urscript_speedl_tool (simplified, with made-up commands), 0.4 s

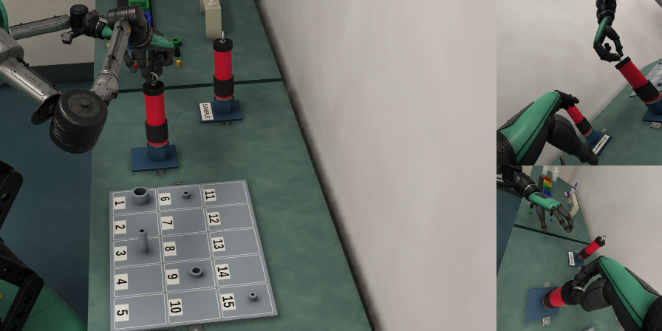R -235 954 1728, -1 100 -1, 43 1 90, 2, tips 15 38 124, 24 54 125, 7 56 125, -10 41 61, -22 40 55. L -278 1028 1958, 64 70 -32, -63 71 31, 96, tips 15 12 123, 21 -106 124, 4 -106 125, -12 -107 122, -28 -104 102. Base. Camera 1184, 0 58 82, 100 0 0

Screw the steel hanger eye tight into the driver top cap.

right: speedl(in_tool([-0.005, 0.009, -0.001, 0.00, 0.00, 1.87]), a=5)
right: rq_move(255)
right: set_thumb([0.000, 0.000, 0.000])
right: set_index([0.001, 0.002, 0.003])
right: set_middle([0.000, 0.000, 0.000])
right: set_ring([0.000, 0.000, 0.000])
right: set_little([0.000, 0.000, 0.000])
left: speedl(in_tool([0.000, 0.000, 0.000, 0.00, 0.00, 0.00]), a=5)
left: rq_move(0)
left: set_thumb([0.000, 0.000, 0.000])
left: set_index([0.000, 0.000, 0.000])
left: set_middle([0.000, 0.000, 0.000])
left: set_ring([0.000, 0.000, 0.000])
left: set_little([0.000, 0.000, 0.000])
set_base([0.000, 0.000, 0.000])
